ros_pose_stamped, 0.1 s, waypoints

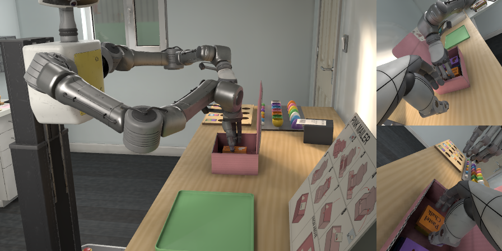R 639 23 894, 9 0 -100, -4 100 0, 55, tips 13 14 134, 25 85 136, 6 85 135, -11 83 131. L 602 195 1002, 6 -16 -98, -36 91 -18, 35, tips 14 -25 134, 25 -76 135, 7 -76 136, -11 -77 131. Base. Camera 755 -1296 1347, -20 94 -28, 98 20 -3
right_pose: {position: {x: 0.6388, y: 0.0226, z: 0.8939}, orientation: {x: -0.022, y: 0.999, z: 0.001, w: 0.044}}
right_gripper: {position: 0.0549}
right_thumb: {thumb_x: 0.0126, thumb_y: 0.0140, thumb_z: 0.1340}
right_index: {index_x: 0.0253, index_y: 0.0852, index_z: 0.1356}
right_middle: {middle_x: 0.0062, middle_y: 0.0850, middle_z: 0.1353}
right_ring: {ring_x: -0.0114, ring_y: 0.0832, ring_z: 0.1314}
left_pose: {position: {x: 0.6015, y: 0.1953, z: 1.0024}, orientation: {x: -0.187, y: 0.978, z: -0.087, w: 0.016}}
left_gripper: {position: 0.0349}
left_thumb: {thumb_x: 0.0143, thumb_y: -0.0249, thumb_z: 0.1342}
left_index: {index_x: 0.0253, index_y: -0.0759, index_z: 0.1353}
left_middle: {middle_x: 0.0067, middle_y: -0.0760, middle_z: 0.1357}
left_ring: {ring_x: -0.0114, ring_y: -0.0767, ring_z: 0.1312}
base: {forward: 0.0000, left: 0.0000, turn_left: 0.000}

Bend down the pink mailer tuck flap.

right_pose: {position: {x: 0.6381, y: 0.0079, z: 0.9902}, orientation: {x: 0.091, y: 0.995, z: 0.014, w: 0.049}}
right_gripper: {position: 0.0561}
right_thumb: {thumb_x: 0.0126, thumb_y: 0.0150, thumb_z: 0.1340}
right_index: {index_x: 0.0253, index_y: 0.0873, index_z: 0.1356}
right_middle: {middle_x: 0.0062, middle_y: 0.0872, middle_z: 0.1353}
right_ring: {ring_x: -0.0114, ring_y: 0.0869, ring_z: 0.1313}
left_pose: {position: {x: 0.6015, y: 0.1920, z: 1.0014}, orientation: {x: -0.183, y: 0.980, z: -0.081, w: 0.016}}
left_gripper: {position: 0.0344}
left_thumb: {thumb_x: 0.0147, thumb_y: -0.0245, thumb_z: 0.1343}
left_index: {index_x: 0.0253, index_y: -0.0757, index_z: 0.1353}
left_middle: {middle_x: 0.0067, middle_y: -0.0756, middle_z: 0.1357}
left_ring: {ring_x: -0.0114, ring_y: -0.0768, ring_z: 0.1312}
base: {forward: 0.0004, left: -0.0001, turn_left: 0.000}
